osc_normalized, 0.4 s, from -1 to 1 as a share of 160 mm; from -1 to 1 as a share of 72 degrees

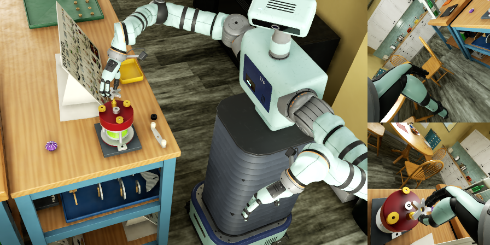R 589 -153 212, 0 0 -100, 82 57 0, 25, tips 13 21 104, 19 57 105, 6 60 105. L 356 448 248, 0 0 -100, -100 0 0, 81, tips 13 10 103, 18 -89 104, 3 -90 105. Base. Camera 841 877 1188, -32 -61 -73, -92 39 8

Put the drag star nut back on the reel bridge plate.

[0.000, 0.003, -0.019, 0.000, 0.000, 0.000, 0.76, 0.000, 0.000, 0.000, 0.000, 0.000, 0.000, 0.000, 0.000, 0.000, -0.001, -0.003, 0.001, 0.000, 0.000, 0.000, -1.00, 0.000, 0.000, 0.000, 0.000, 0.000, 0.000, 0.000, 0.000, 0.000, 0.000, 0.000, 0.000]
